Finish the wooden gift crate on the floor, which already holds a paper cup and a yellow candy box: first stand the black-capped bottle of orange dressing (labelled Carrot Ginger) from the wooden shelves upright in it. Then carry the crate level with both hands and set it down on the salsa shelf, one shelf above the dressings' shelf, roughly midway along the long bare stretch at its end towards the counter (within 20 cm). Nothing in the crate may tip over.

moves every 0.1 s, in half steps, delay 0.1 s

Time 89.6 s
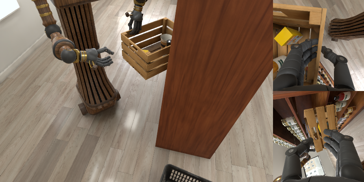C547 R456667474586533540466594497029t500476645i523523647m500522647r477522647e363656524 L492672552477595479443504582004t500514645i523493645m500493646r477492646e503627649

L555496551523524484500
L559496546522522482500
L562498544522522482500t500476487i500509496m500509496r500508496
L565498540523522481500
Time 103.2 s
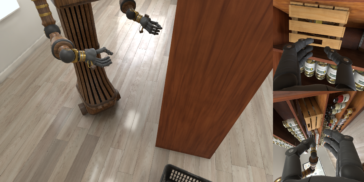C547 R456668473586533538466594497029t500476645i523523647m500522647r477522647e362656525 L536675563585527455545506589031t500525645i523476646m500477647r477476647e463632666

done
